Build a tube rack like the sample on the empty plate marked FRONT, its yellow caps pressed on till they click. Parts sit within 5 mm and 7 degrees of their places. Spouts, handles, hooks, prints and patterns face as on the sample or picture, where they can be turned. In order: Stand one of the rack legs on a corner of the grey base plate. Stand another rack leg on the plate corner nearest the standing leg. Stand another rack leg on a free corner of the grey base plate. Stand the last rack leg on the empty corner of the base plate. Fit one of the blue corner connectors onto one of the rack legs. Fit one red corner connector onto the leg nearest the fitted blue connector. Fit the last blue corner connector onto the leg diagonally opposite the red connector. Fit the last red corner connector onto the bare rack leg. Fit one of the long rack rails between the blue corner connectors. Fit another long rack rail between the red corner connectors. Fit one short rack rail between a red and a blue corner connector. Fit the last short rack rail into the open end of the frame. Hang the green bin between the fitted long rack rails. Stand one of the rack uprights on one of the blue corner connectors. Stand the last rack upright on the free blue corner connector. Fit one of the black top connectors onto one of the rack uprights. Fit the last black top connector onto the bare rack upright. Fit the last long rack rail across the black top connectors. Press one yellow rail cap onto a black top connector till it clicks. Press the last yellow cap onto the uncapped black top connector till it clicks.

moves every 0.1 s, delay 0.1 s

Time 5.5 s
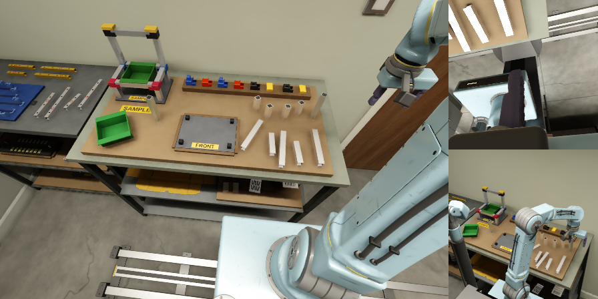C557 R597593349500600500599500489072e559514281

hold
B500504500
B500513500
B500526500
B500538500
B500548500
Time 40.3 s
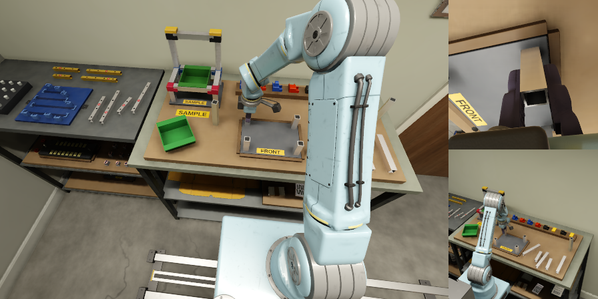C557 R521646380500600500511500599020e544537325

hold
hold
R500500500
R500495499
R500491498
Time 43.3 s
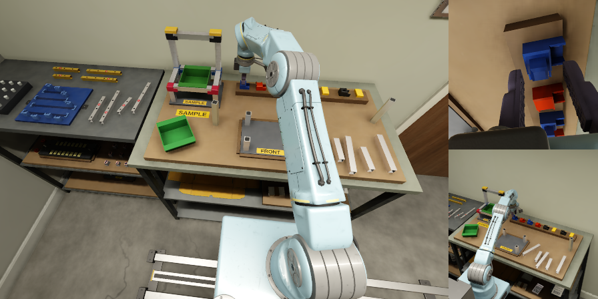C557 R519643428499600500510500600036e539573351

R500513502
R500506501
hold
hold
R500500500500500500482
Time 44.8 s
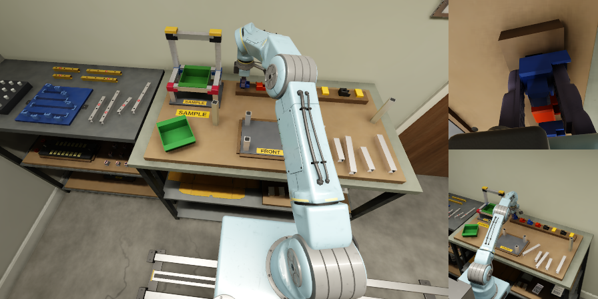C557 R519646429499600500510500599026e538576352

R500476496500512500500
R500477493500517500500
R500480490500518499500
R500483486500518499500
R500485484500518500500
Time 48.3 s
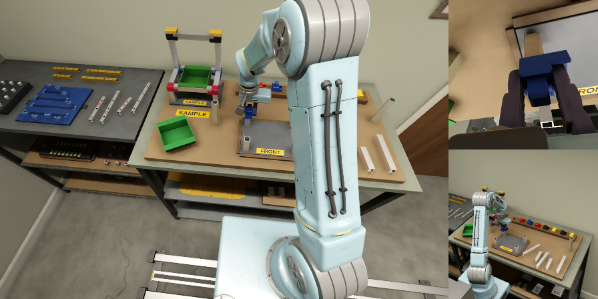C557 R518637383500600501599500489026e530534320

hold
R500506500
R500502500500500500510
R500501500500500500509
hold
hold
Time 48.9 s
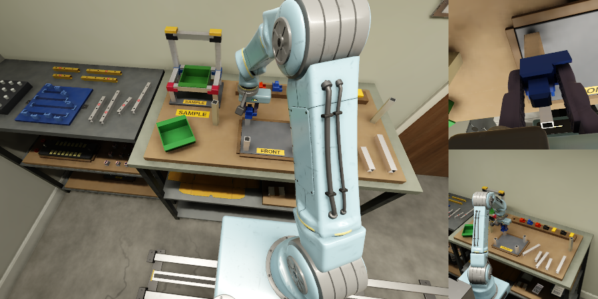C557 R518637383500600501599500489034e531534319

R500498500
R499494500
R498491501
R498490500
R499490500
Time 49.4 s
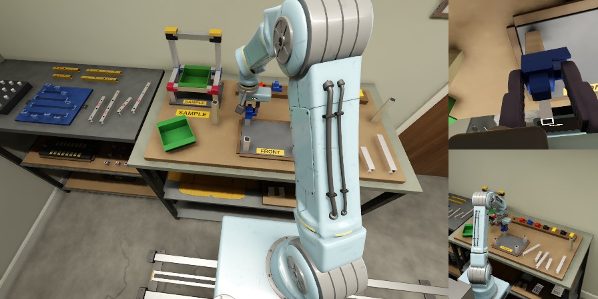C557 R518635383500600501599500489035e531533319

R500486500
R501481502
R504478511
R507480522500499500500
R511489535
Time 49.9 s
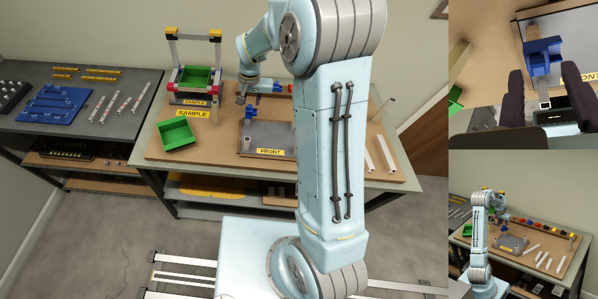C557 R518626385500600501599500489035e532531316

R514498543499498500500
R515505547
R515508546500498500500
R515510545501498501500
R515513546501498501503
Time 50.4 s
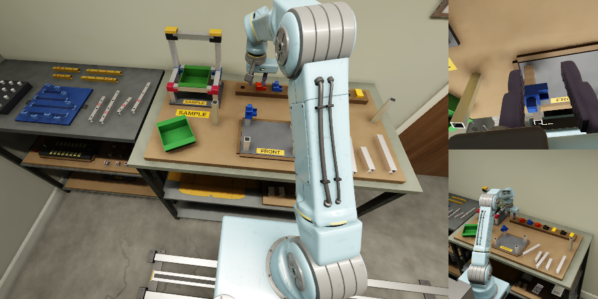C557 R526625407500600500600500493035e535544331

R514518542500498500503
R512522537
R509526529501499500500
R506526517501499500500
R502519508
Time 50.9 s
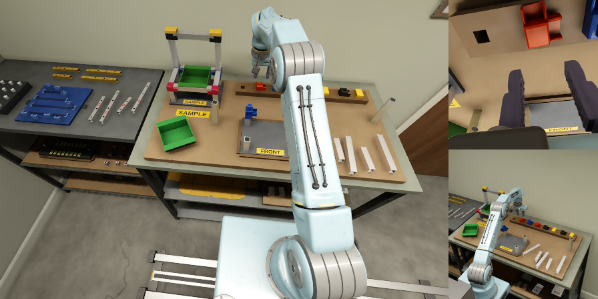C557 R532636428500600500600500496038e539568348

R500513504
R500505501
hold
hold
hold
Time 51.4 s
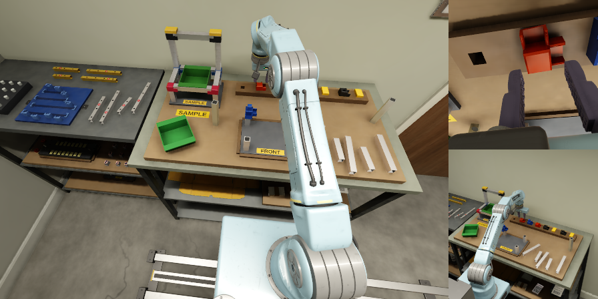C557 R533642431500600500600500497038e539573350

R500508499
R500515499
R501518500
R502516500
R502510500
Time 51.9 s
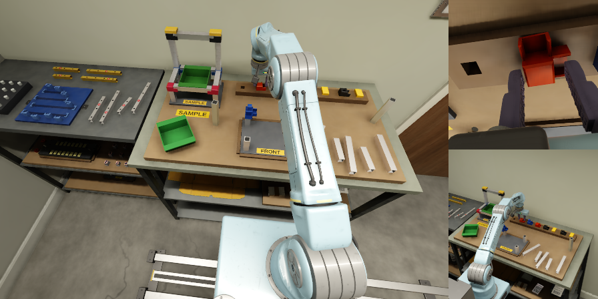C557 R533648430500600500600500497038e539574351

hold
hold
R500499500500500500480
hold
R500500500
hold
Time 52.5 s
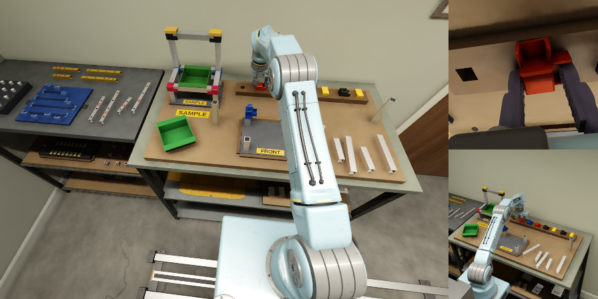C557 R534649430500600500600500497028e539575351

hold
hold
R500500500500500500490
R500497500
R500492500
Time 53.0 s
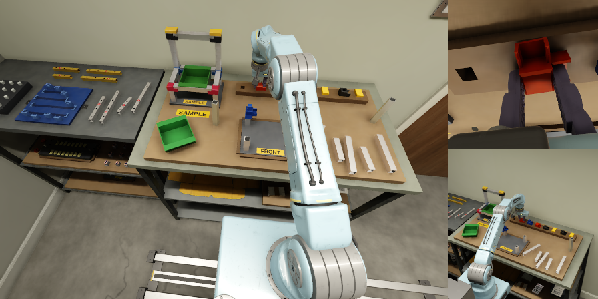C557 R534649430500600500600500497026e539575351

R500485500
R500479499
R499470497
R498462492
R496459481
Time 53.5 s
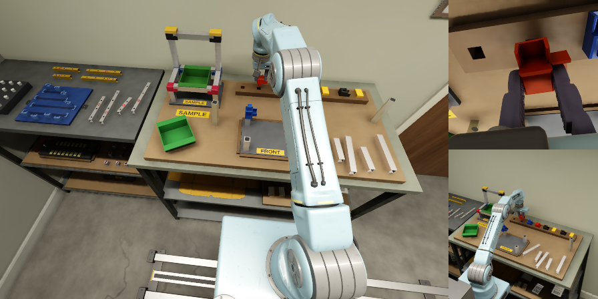C557 R534637429500600500600500497026e539571349

R493463470499501500500
R490470460
R489479454500501500500
R488486450500501500500
R487490449
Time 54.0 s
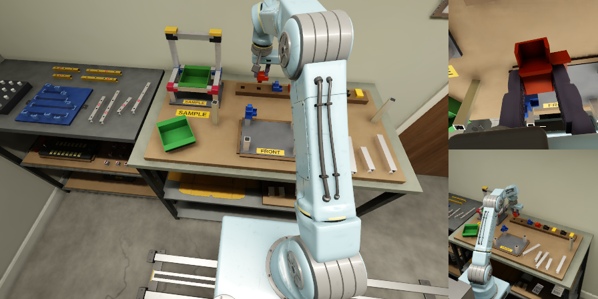C557 R529621410499600501600501495026e537546334

R487493450499502500500
R488492448
R488492449
R488493450500501500500
R488495449
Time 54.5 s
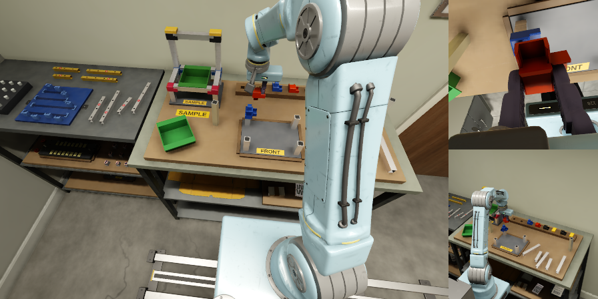C557 R522616382499600500600501492026e535527312

R488498449499501500500
R488508454499502500500
R489520459
R493528471
R496531483
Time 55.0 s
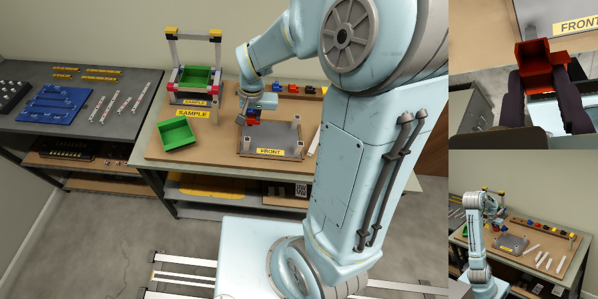C557 R516621356499600500599501490026e535518294

R498525493
R499515498
R500507500
hold
hold
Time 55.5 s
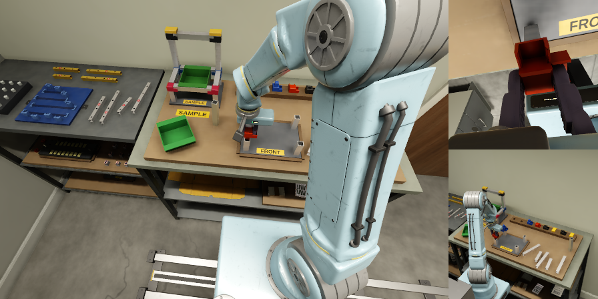C557 R515630353500600500599500490026e533520298

hold
R500505500500501500500
R500511500
R500515500
R500516500
R500516500
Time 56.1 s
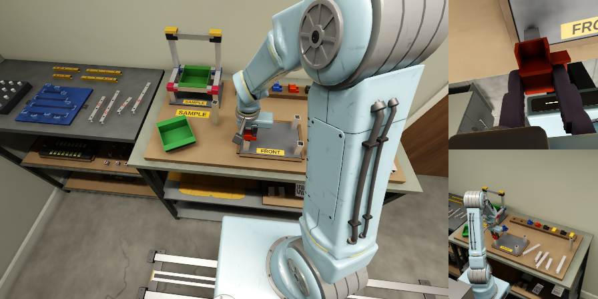C557 R515634353500600500599500489026e532522300

R500517500500500500500
R500513500
hold
hold
R500506500
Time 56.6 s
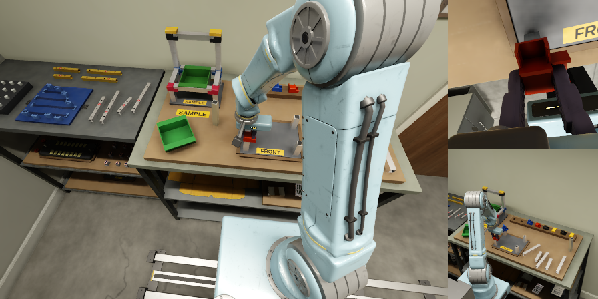C557 R515637353500600501599500489026e531523303

R501502500500500500510
R501501500500500500509
hold
R500500500
R500499500
R499495500
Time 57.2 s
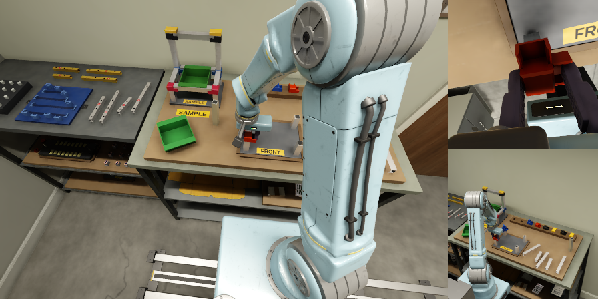C557 R515637353500600500599500489035e531523302

R498490500
R498488500500499500500
R499487501500498500500
R502481504500492500500
R505476508500486500500
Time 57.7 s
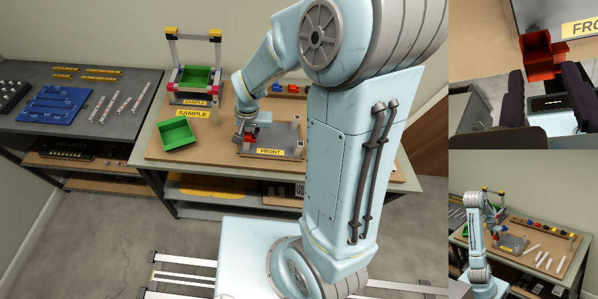C557 R515632353500600501600500490035e532521299

R508479515500483500500
R511484521500482500500
R514490526499482500500
R517494529500482500500
R518499532500482500500
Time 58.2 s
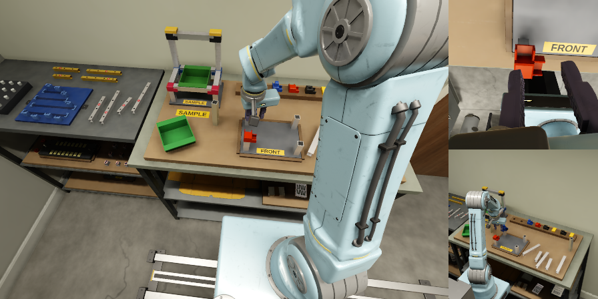C557 R520622363500600500598500521035e537520299

R519501534500481500500
R520503536500481500500
R520503536500481500500
R521503537500481500500
R521503537500482500500
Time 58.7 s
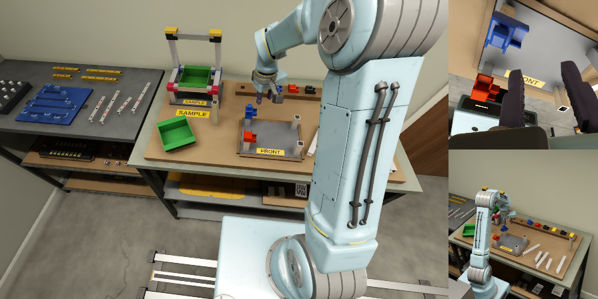C557 R531622381500600500584500554035e543527313

R520504536501482500500
R520504536501482500500
R521503537500481500500
R520504536500482500503
R520506536500481500500
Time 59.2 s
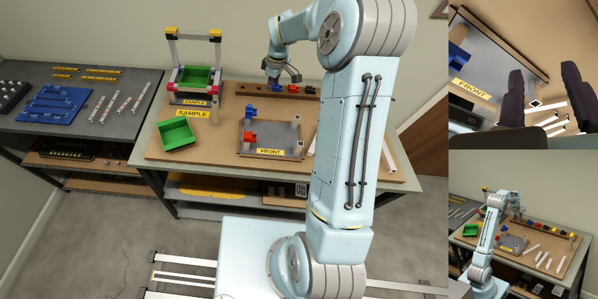C557 R542624402500600500560500580035e550538327

R519508534500481500500
R517511532500482500500
R516515529501482500500
R513521523501483500500
R510524517500485500500
